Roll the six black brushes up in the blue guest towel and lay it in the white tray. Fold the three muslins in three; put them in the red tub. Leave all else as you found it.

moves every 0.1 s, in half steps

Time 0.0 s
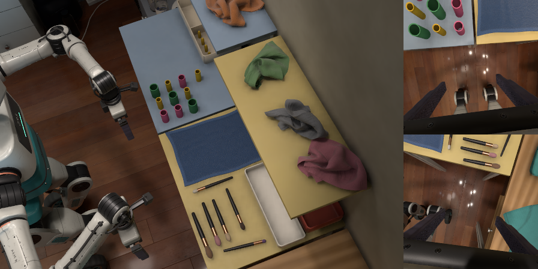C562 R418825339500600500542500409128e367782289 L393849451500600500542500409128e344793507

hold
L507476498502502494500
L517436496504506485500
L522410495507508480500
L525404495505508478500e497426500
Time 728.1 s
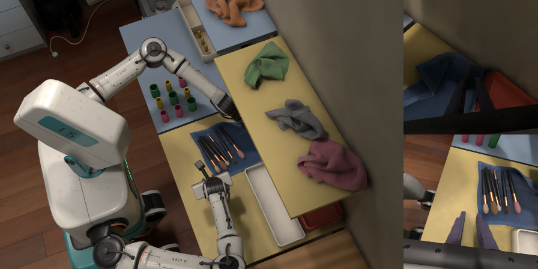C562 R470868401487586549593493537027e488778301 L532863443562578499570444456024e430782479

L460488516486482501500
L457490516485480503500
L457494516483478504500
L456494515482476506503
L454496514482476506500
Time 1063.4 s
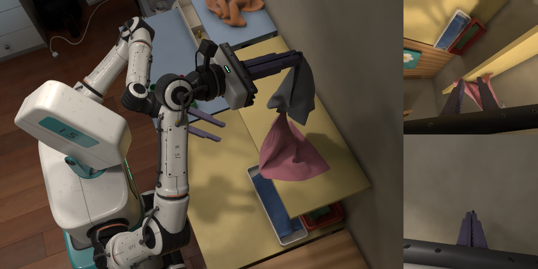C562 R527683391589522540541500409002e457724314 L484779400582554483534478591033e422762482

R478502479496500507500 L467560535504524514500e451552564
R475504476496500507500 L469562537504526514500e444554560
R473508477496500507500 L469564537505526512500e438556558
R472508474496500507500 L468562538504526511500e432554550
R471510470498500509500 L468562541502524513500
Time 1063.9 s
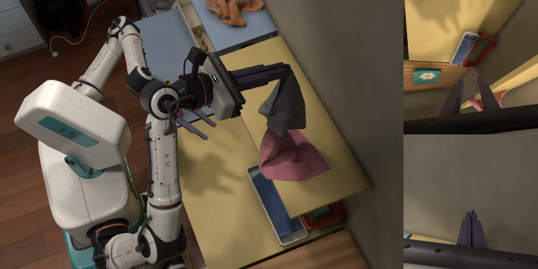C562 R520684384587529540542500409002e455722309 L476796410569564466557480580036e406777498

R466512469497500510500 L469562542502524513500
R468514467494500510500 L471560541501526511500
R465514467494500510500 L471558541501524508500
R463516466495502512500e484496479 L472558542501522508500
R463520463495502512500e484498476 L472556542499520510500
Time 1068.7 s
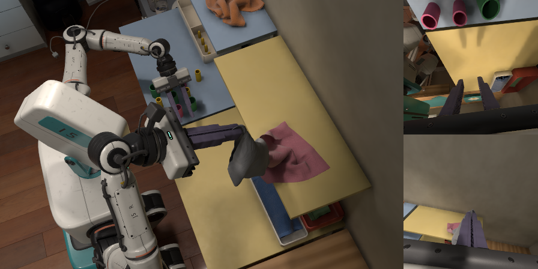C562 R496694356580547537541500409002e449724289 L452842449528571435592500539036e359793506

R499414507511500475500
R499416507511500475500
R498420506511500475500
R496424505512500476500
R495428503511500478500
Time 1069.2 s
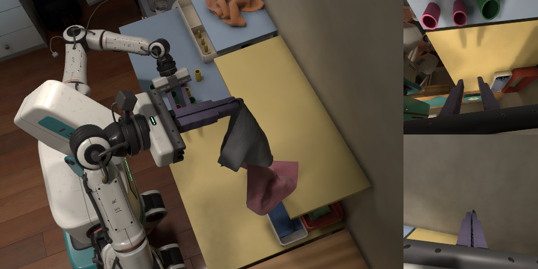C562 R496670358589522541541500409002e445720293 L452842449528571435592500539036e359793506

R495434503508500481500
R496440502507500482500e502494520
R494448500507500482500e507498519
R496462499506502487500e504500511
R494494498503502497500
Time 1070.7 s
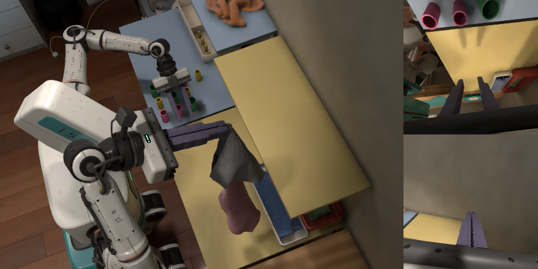C562 R490687352584538538541500409002e449724289 L452842449528571435592500539036e359793506

R502584491489500525500e520520486
R502584491489500522500
R502582491489500522500
R504578493491500523500e516520485
R504576493492500522500e504518477
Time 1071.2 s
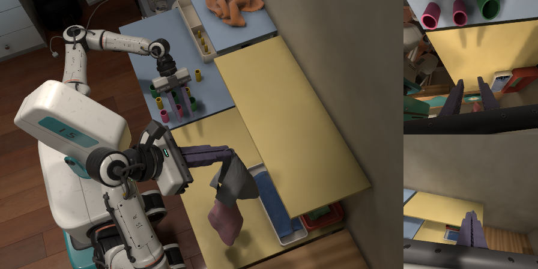C562 R491710350574559533541500409002e455730284 L452842449528571435592500539036e359793506

R504570493492498519500e505518478
R505564494491498516500e513518485
R507560495491500516500e516516490
R508554496493500515500e509514489 L500502500
R507546498494500513500e506514490
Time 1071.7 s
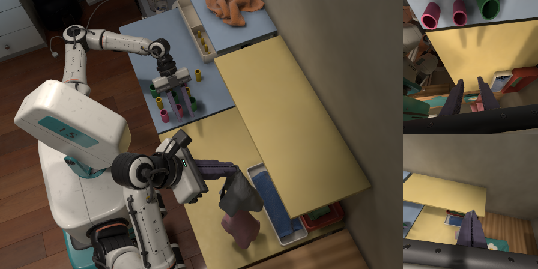C562 R493727349564572528541499409002e457735280 L452842449528571435592500539036e359793506

R505538497497500510500e506512492
R504522498
hold
R499500502
hold
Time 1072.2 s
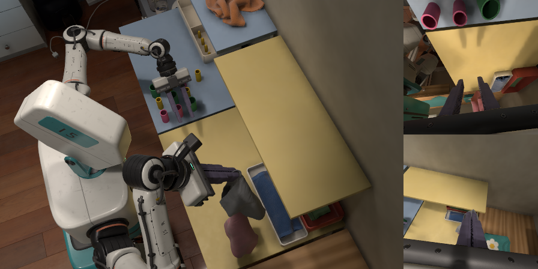C562 R493733348560575527541500409002e458736279 L452842449528571435592500539036e359793506

hold
hold
hold
hold
hold
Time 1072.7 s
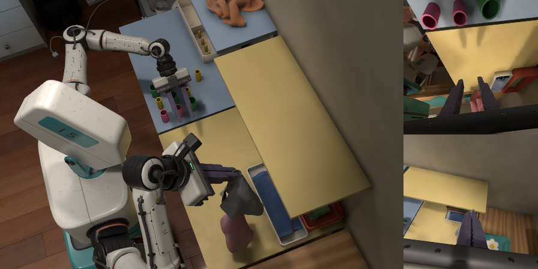C562 R493733348560575527542500409002e458736279 L452842449528571435592500539036e359793506

hold
R500500500499500502500
hold
hold
hold
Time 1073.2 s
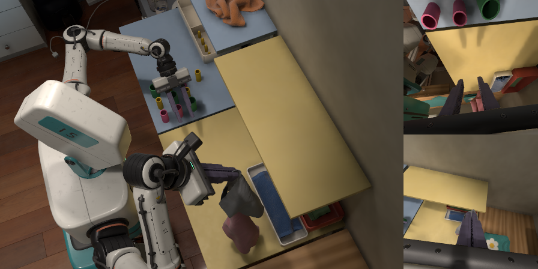C562 R493733348560576527542499409002e458736279 L452842449528571435592500539036e359793506

hold
hold
hold
hold
hold
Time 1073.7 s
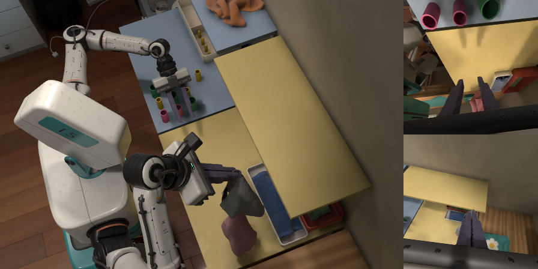C562 R493733348560576527542499409002e458736279 L452842449528571435592500539036e359793506

hold
hold
hold
hold
hold
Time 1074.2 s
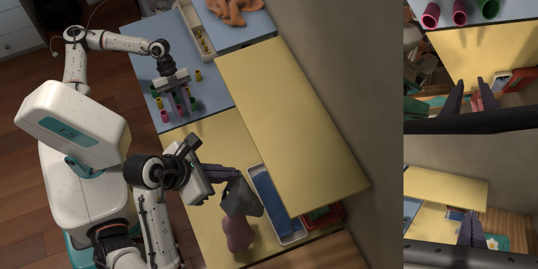C562 R493733348560576527542499409002e458736279 L452842449528571435592500539036e359793506

hold
hold
hold
hold
hold
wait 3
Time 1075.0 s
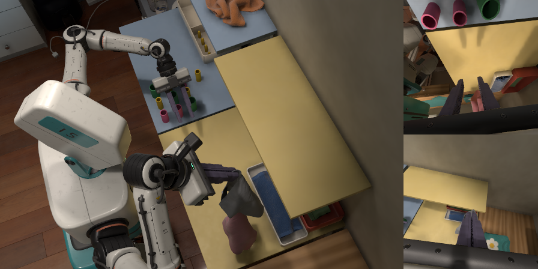C562 R493733348560576527542499409002e458736279 L452842449528571435592500539036e359793506

hold
hold
hold
hold
R496512507
R494524516499500504500
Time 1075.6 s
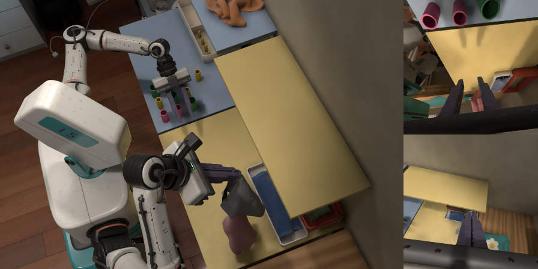C562 R493734349560576527542499409002e458736279 L452842449528571435592500539036e359793506

R492532522498500506500
R492536525498500506500
R489540528498500506500e500498503
R488542529496500507500e492492501
R486544532496500507500e498494506
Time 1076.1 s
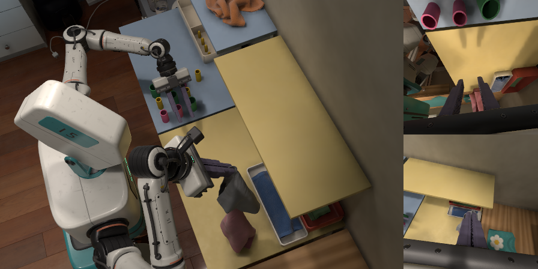C562 R491743355556579525541499409002e459736280 L452842449528571435592500539036e359793506

R485546537498500509500
R486548541498500509500
R485550542498498506500
R484552544498498506500
R484552547498500509500
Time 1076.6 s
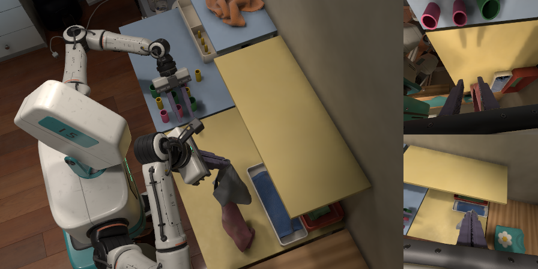C562 R486757367550583522542499409002e462736286 L452842449528571435592500539036e359793506

R484552547498500509500
R483552548496500507500e510492535
R483550548498500506500
R480550548498500506500
R481548547498498506500
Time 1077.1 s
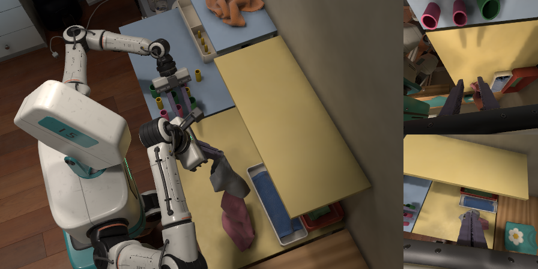C562 R481771380545587519541499409002e466734296 L452842449528571435592500539036e359793506

R484546547498498506500
R484544544498500506500
R484542544499500504500
R483538541499500504500
R483534538499500504500e503498537
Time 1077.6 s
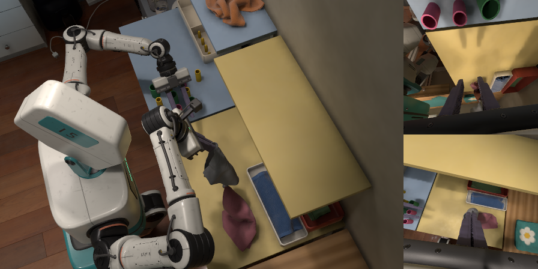C562 R477783392540590517541499409002e469734309 L452842449528571435592500539036e359793506

R486532535499500504500
R488528532499500504500e510508535
R489524528e512512532
R491522523500498503500e508508525
R494512513
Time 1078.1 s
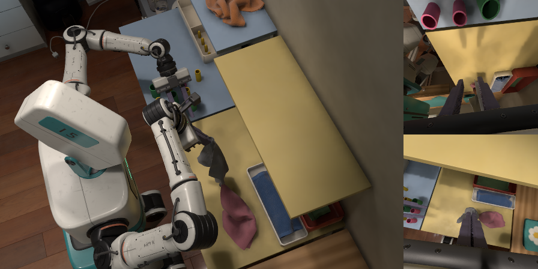C562 R474790400538591516541499409002e471735318 L452842449528571435592500539036e359793506

hold
R500500500
hold
hold
hold
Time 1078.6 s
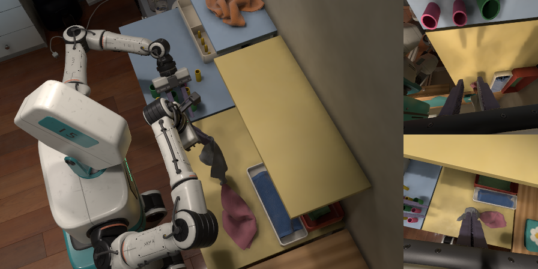C562 R473791401537591517542500409002e471735318 L452842449528571435592500539036e359793506

hold
hold
hold
hold
hold
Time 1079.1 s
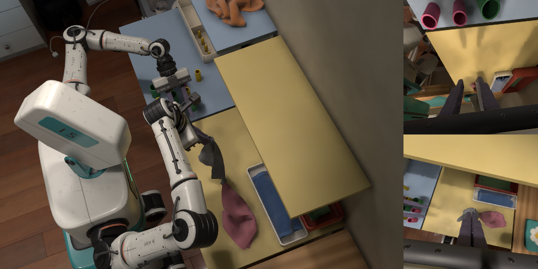C562 R473791401537591517542500409002e471735318 L452842449528571435592500539036e359793506

hold
hold
hold
hold
hold
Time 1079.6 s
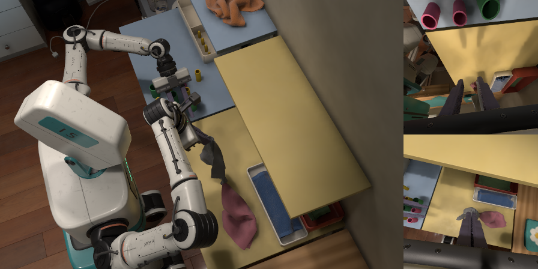C562 R473791401537591517542500409002e471735318 L452842449528571435592500539036e359793506

hold
hold
hold
hold
hold
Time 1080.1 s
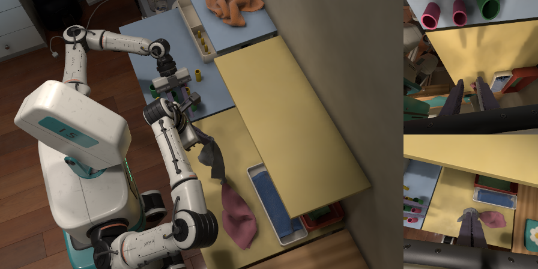C562 R473791401537591517542500409002e471735318 L452842449528571435592500539036e359793506

R499502504500494500500
R498504509499486502500
R497504513497480503500
R498504514497476503500
R497506516497474503500
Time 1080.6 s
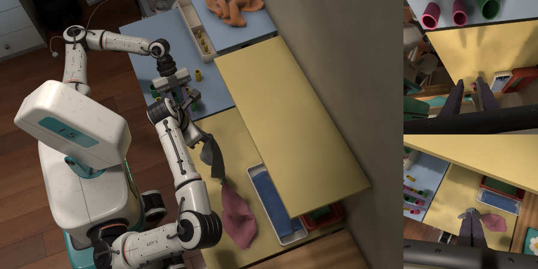C562 R473792404532592521556499417002e473738319 L452842449528571435592500539036e359793506

R497506516497472503500
R496508517499470502500
R494510519499468502500
R494510519497466503500
R496510520499466502500
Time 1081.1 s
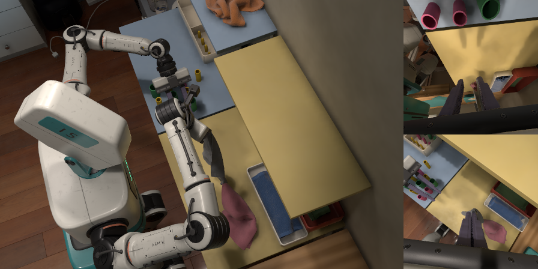C562 R471795409523594527578499438002e477743320 L452842449528571435592500539036e359793506

R496510517499470502500
R497508513499478502500
R498506512500480500500e504508501
R498506512500480500500e506508500
R497506510502482501500e507510501
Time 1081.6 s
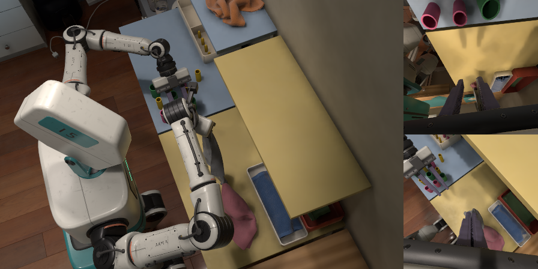C562 R471797412516594530590499456002e479747321 L452842449528571435592500539036e359793506

R497506510502482501500
R497508510500480500500
R498508512500480500500
R498506512502482501500
R497506510502482501500
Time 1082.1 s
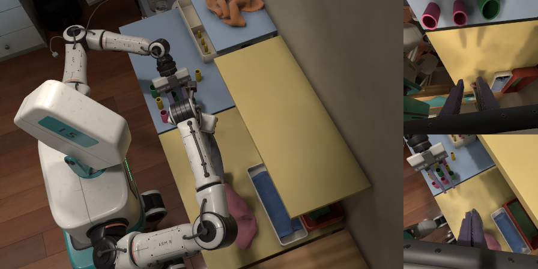C562 R470799415509594533596500472002e481751322 L452843449528571435592500539036e359793506

R497508510500480500500
R497508513500478500500
R496512517503474500500
R494514519504468501500
R494516519504466501500
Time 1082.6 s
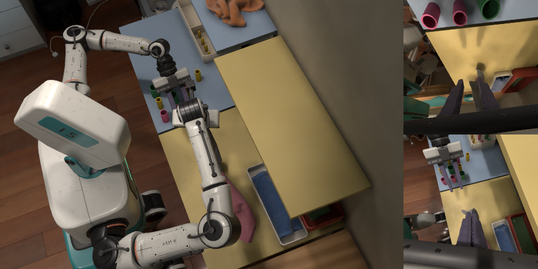C562 R469802420500593536600501497002e484756324 L452842449528571435592500539036e359793506

R494516519503466500500
R496516517503470500500
R496514515504472498500e505518507
R496514515506474500500e505516507
R496512515504476501500
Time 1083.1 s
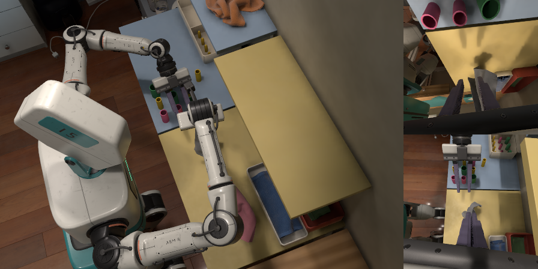C562 R467806424490592538597500525002e486763326 L452842449528571435592500539036e359793506

R497512513503478500500
R498510509503482500500
R499504504503490500500
hold
R500500500
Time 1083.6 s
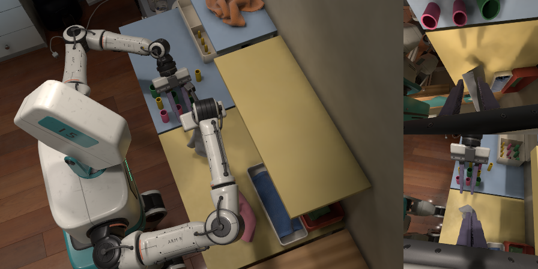C562 R467808426486591539594499535002e487766328 L452842449528571435592500539036e359793506

hold
hold
hold
hold
hold
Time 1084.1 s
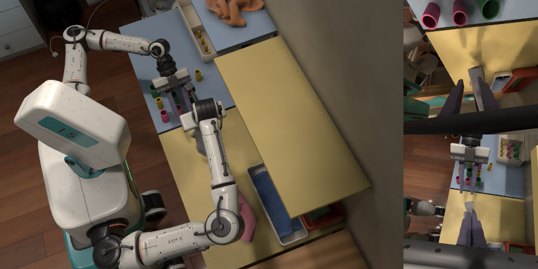C562 R467808426486591539594499535002e487766328 L452842449528571435592500539036e359793506

hold
hold
hold
hold
hold
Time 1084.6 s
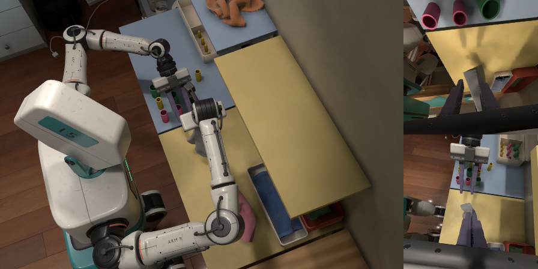C562 R467808426486591539594499535002e487766328 L452842449528571435592500539036e359793506

hold
hold
hold
hold
hold
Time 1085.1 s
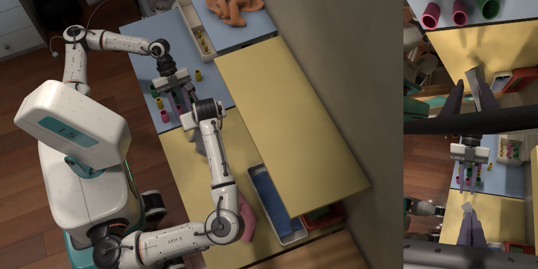C562 R467808426486591539594499535002e487766328 L452842449528571435592500539036e359793506

hold
hold
hold
hold
hold
hold
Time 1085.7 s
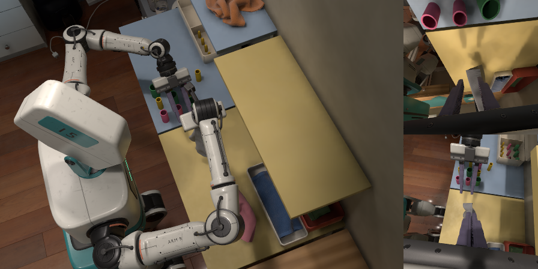C562 R467808426486591539594499535002e487766328 L452842449528571435592500539036e359793506

hold
hold
hold
hold
hold
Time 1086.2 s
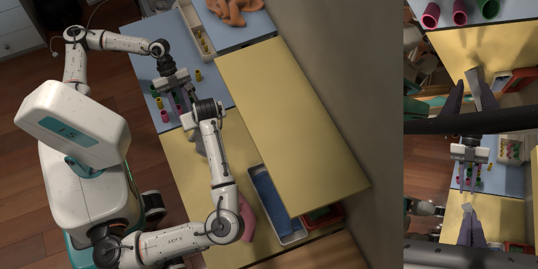C562 R467808426486591539594499535002e487766328 L452842449528571435592500539036e359793506

hold
hold
hold
hold
hold
L506506500497510500500
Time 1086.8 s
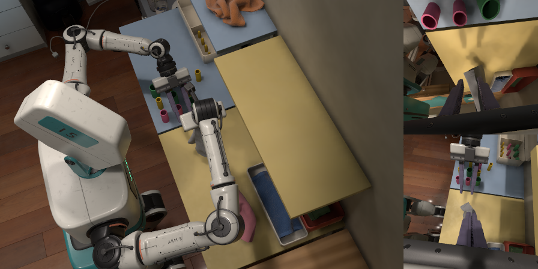C562 R467808426486591539594499535002e487766328 L452842449528571435592500539036e359793506

L510512501493520499500
L513516500490526499500
L514518502490528499500
L513516500490526499500
L511514499492522501500
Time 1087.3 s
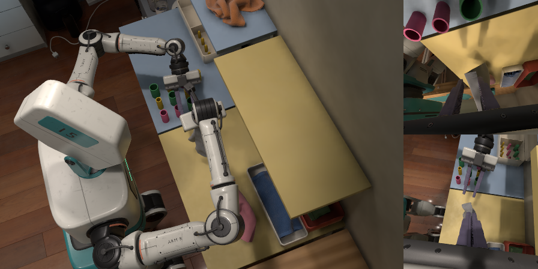C562 R467808426486591539594499535002e487766328 L455846449514565425598502520036e372800506

L508512499493520499500e544514495
L510512501493518499500
L510510501493518499500
L509512502494518500500
L509512502494518500500
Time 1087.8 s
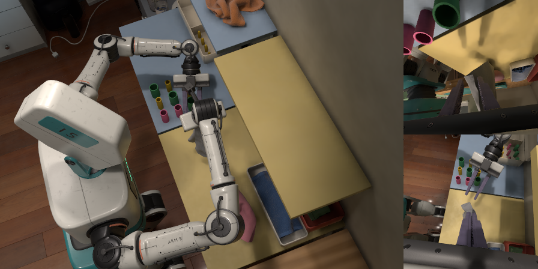C562 R467808426486591539594499535002e487766328 L457849449499559419600502501036e384805504

L509512502493520499500
L513514503491524498500
L515518504490528499500
L513518503490526499500
L509514502493522499500
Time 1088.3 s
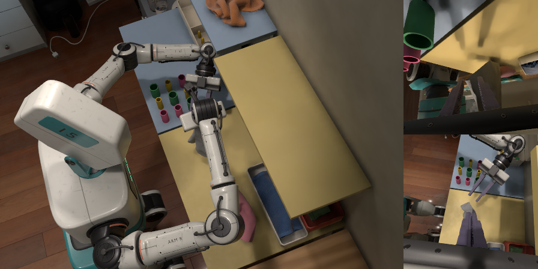C562 R467808426486591539594499535002e487766328 L461854450479551417597501476036e401810497

L506508502497512500500
L503502500500504500500
hold
hold
hold
